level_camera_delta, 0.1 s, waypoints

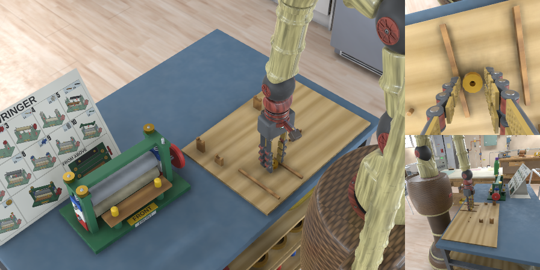R 156 1212 1081, 1 100 -1, -83 0 -56, 35. Base. Camera 2110, -3 71 70, 100 4 0

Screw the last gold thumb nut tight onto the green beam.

R500499500500500500484 B500500500
